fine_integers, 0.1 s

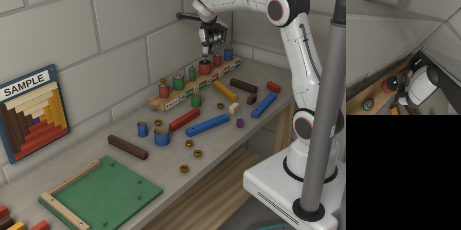R 726 -116 127, -1 1 -100, 62 -79 -2, 22, tips 24 37 155, 24 96 157, 9 64 89, -14 60 79, -31 59 72. Base. Camera -517 894 832, 71 -46 -54, -57 -82 -5
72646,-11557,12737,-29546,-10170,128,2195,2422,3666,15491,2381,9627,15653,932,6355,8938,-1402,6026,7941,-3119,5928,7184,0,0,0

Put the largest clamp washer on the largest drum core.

72904,-11572,12551,-29629,-10202,18,693,2479,4569,15185,2505,8743,15337,931,6357,8930,-1421,6057,7920,-3063,5927,7172,3,-2,0
